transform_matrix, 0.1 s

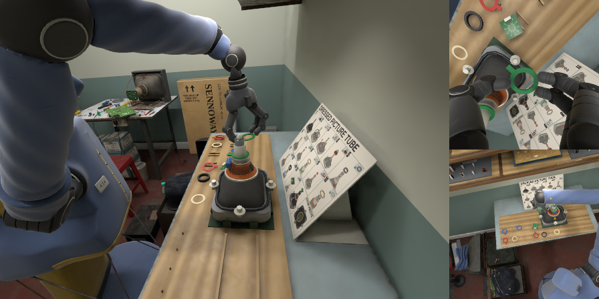R 723 -122 196, 13 -3 -99, 93 35 11, 44, tips 0 -35 159, 15 32 160, -15 32 160. Base. Camera 546 -788 522, 12 87 -48, 98 -18 -8
matrix: -0.342 0.931 0.126 0.723 0.937 0.348 -0.030 -0.122 -0.072 0.108 -0.992 0.196; gripper: 0.044; thumb: 0.000 -0.035 0.159; index: 0.015 0.032 0.160; middle: -0.015 0.032 0.160
base: 0.000 0.000 0.000

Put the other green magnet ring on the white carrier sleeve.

matrix: -0.371 0.915 0.159 0.694 0.922 0.383 -0.052 -0.149 -0.109 0.127 -0.986 0.240; gripper: 0.030; thumb: 0.000 -0.029 0.157; index: 0.015 0.027 0.158; middle: -0.015 0.027 0.158
